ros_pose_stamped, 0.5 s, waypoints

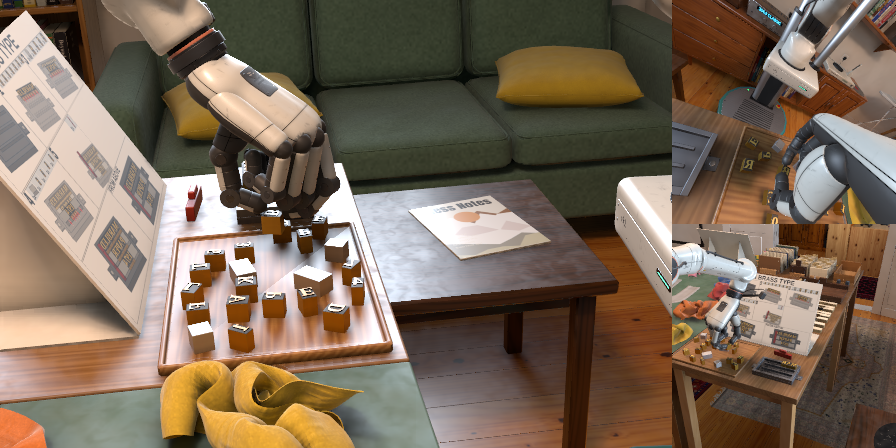R 611 35 60, 10 -2 -99, -97 22 -10, 5, tips 25 47 155, 25 85 157, 9 61 95, -14 58 85, -30 58 77. Camera 503 997 474, 4 -91 -40, -100 -2 -5
pose: {position: {x: 0.6105, y: 0.0352, z: 0.0598}, orientation: {x: -0.625, y: 0.779, z: -0.038, w: 0.034}}
gripper: {position: 0.0047}
thumb: {thumb_x: 0.0246, thumb_y: 0.0469, thumb_z: 0.1548}
index: {index_x: 0.0252, index_y: 0.0846, index_z: 0.1571}
middle: {middle_x: 0.0094, middle_y: 0.0613, middle_z: 0.0945}
ring: {ring_x: -0.0138, ring_y: 0.0578, ring_z: 0.0851}
little: {little_x: -0.0299, little_y: 0.0579, little_z: 0.0768}

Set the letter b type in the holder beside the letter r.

pose: {position: {x: 0.6181, y: 0.0031, z: 0.0650}, orientation: {x: -0.819, y: 0.569, z: -0.045, w: 0.064}}
gripper: {position: 0.0000}
thumb: {thumb_x: 0.0256, thumb_y: 0.0549, thumb_z: 0.1514}
index: {index_x: 0.0264, index_y: 0.0769, index_z: 0.1537}
middle: {middle_x: 0.0094, middle_y: 0.0634, middle_z: 0.0897}
ring: {ring_x: -0.0148, ring_y: 0.0591, ring_z: 0.0796}
little: {little_x: -0.0305, little_y: 0.0591, little_z: 0.0728}
